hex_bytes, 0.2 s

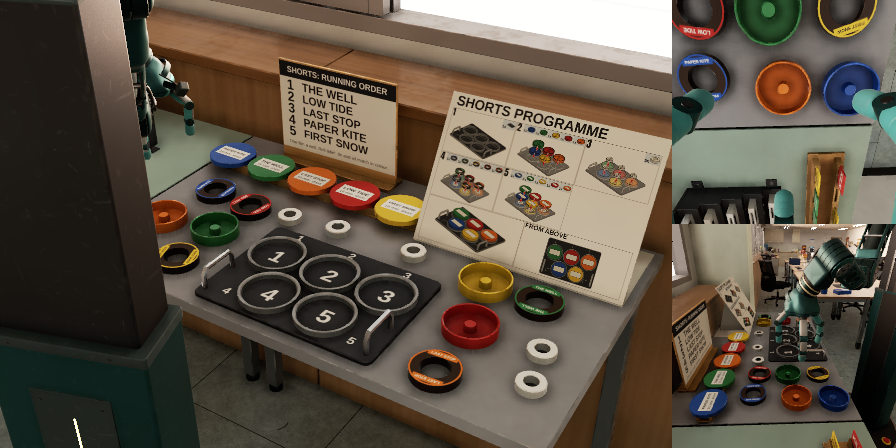R -372 753 1544, 0 100 0, -91 0 -42, 118, tips 0 -68 152, 58 34 153, -58 34 152. Base. Camera 954, -1 53 85, 100 2 0

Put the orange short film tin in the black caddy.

80580093280080080032B800800800800800800800800800800800800
